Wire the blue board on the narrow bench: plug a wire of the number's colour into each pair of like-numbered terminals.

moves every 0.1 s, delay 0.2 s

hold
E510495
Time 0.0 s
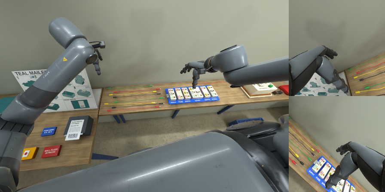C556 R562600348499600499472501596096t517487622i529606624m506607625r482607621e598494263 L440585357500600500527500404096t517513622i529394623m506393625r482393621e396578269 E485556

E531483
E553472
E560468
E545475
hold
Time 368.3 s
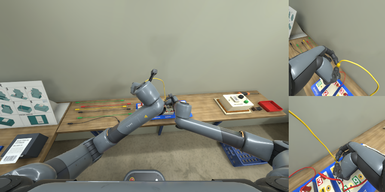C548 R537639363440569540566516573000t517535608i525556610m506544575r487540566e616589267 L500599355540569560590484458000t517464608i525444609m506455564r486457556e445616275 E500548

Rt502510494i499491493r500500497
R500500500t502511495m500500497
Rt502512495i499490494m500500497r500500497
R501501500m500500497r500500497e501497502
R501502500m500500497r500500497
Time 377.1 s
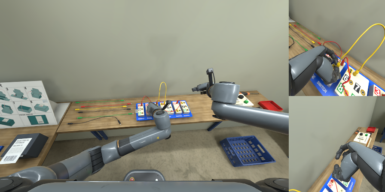C548 R576599356458570557588516544007t517529608i525563609m506544575r487540566e629540250 L524640352545569556585487448000t518464608i525444609m506455563r486456556e448619268 E500548

L500502500
L500502500
L500502500t503485492i499514491
Lt504483490i499516489
Lt504480488i499518487
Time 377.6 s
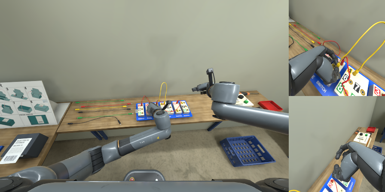C548 R576599356458570557588516544007t517529608i525563609m506544575r487540566e629540250 L524640352545569557585487448000t517464608i525443609m506455563r486456556e448619268 E500548

Lt505478486i499520485
Lt505476484i498522483
Lt506474482i498524481
hold
L499501500
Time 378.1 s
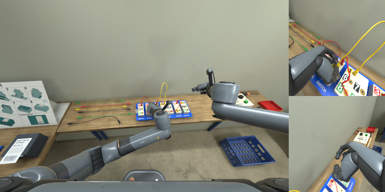C548 R576599356458570557588516544007t517529608i525563609m506544575r487540566e629540250 L524640352545569557585487448000t516464608i525443609m506455563r486456556e448619268 E500548

L499499500
L500499500
L501499499t506476484i498523482
L502500498t506479488i499519486m500499499r500500499
L501501499t505483491i499516490m500499498
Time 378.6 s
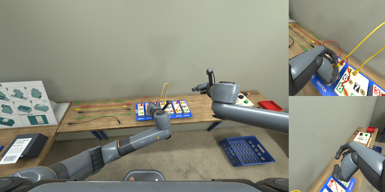C548 R576599356458570557588517544007t517529608i525563609m506544575r487540566e629540250 L524640352545569556585487448000t515464608i525444610m506455563r486456556e448619268 E500548

L500502500t504486493i499514492m500500499
L499503500m500500501
L499503500
Lt505483490i499515489m500500501r500500501
Lt505481488i499518487
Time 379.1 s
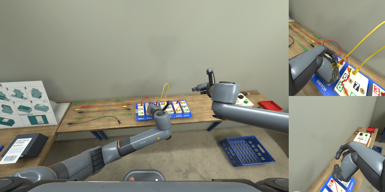C548 R576599356458570557588516544007t517529608i525563609m506544575r487540566e629540250 L524641352545569556585487448000t515464609i525444610m506455562r486457555e448619268 E500548

Lt505478486i498520484
Lt506476484i498522482
Lt507473481i498525479
L500501500
hold
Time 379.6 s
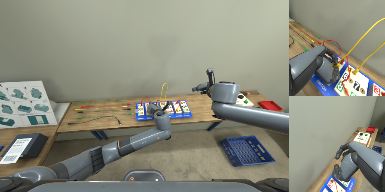C548 R576599356458570557588517544007t517529608i525563609m506544575r487540566e629540250 L524641352545569556585487448000t515464609i525444610m506455563r486457556e448619268 E500548

hold
L499502500
hold
hold
hold
L499502500
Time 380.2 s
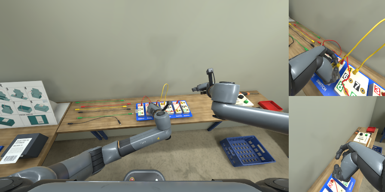C548 R576599356458570557588517544007t517529608i525563609m506544575r487540566e629540250 L524641352545569557585487448000t515464609i525444610m506455563r486457556e448619268 E500548

L499503501
L499504501
L499504501
L498505501
L498505501
L498506500
hold
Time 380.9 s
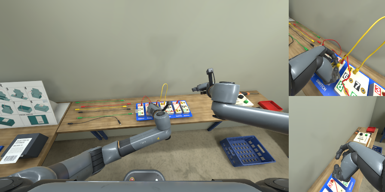C548 R576599356458570557588517544007t517529608i525563609m506544575r487540566e629540250 L524642352545569556585487448000t515464609i525444610m506455563r486457556e448619268 E500548

L499506501
hold
hold
hold
L498504501t504485492i499514491
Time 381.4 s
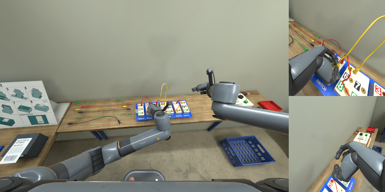C548 R576599356458570557588516544007t517529608i525563609m506544575r487540566e629540250 L525642352545569557585488448000t515464609i525444610m506455563r486457556e448620268 E500548

L498502501499500500500t500499500i500501500
L499500501t500501500i500499500
L499497501t500502500i500498500
L501490502t500503500i500497500
L502485503t500503500i500497500
L502489502t501505499i500495499m500501504r500502504
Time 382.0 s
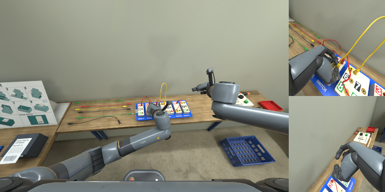C548 R576599356458570557588517544007t517529608i525563609m506544575r487540566e629540250 L524641352545570556585487448000t515466609i525443610m506455563r486457556e449619267 E500548

L501496500t502503499m500500506r500501505
Lt502501499i500498499m500500506r500501505
Lt501496499i499504499m500501509r500502508
Lt501494500i500506500r500502506
hold
